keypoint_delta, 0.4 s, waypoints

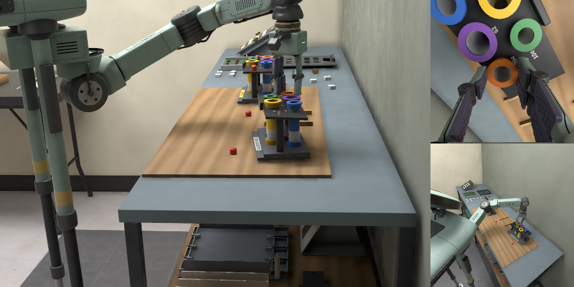R 176 349 1506, 1 100 0, -82 1 58, 39. Base. Camera 502, -1 31 95, 100 5 0

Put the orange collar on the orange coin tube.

R501500500510500491486499508 B500500500
